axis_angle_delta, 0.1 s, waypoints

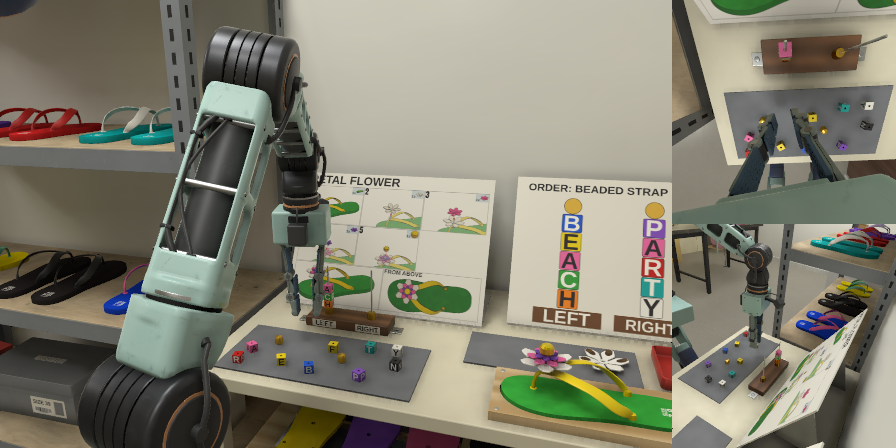R 517 134 78, 1 0 -100, 36 -93 0, 26. Base. Camera -305 -390 502, 84 47 -27, 48 -88 -3

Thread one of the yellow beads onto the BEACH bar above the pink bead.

position: -6.7 -0.2 -1.8; rotation: 0.00 0.05 1.00 10.8
base: 0.0 0.0 0.0
